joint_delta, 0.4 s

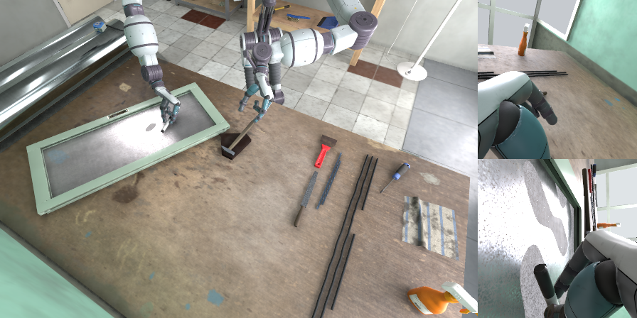R joints 75 103 -112 104 51 20 -36, 421 -687 25, 61 -38 -70, 51 86 -1, 3, tips 23 39 153, 24 71 155, 9 55 82. L joints 95 4 -95 98 -161 78 -30, 693 -334 253, 36 -66 -66, -88 -47 0, 42, tips 21 -15 153, 22 -101 155, 9 -54 92. Torso joints 526. Camera 1395 -576 1018, -54 15 -83, 27 96 0

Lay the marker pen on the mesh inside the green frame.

R504496491496509504490502t499499500i500501500m500501499 L500500500500500500500501t500500500i499500500m500500500
